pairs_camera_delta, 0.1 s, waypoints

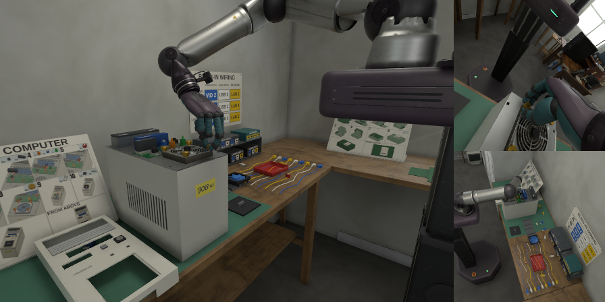R -44 -18 639, 1 97 26, 76 16 -63, 12, tips 15 32 124, 24 57 126, 6 60 126, -10 40 67, -22 40 59. Base. Camera 422, 0 -97 -26

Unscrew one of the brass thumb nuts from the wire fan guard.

position x=-1 y=+0 z=+0 rotation rx=+0.3 ry=-19.4 rz=-4.9 grip=-12 thumb thumb_x=+0 thumb_y=+5 thumb_z=-1 index index_x=+0 index_y=-2 index_z=-1 middle middle_x=+0 middle_y=-4 middle_z=-2 ring ring_x=+0 ring_y=+0 ring_z=-1 little little_x=+0 little_y=+0 little_z=-1 | base forward=+0 left=+0 turn_left=+0.0
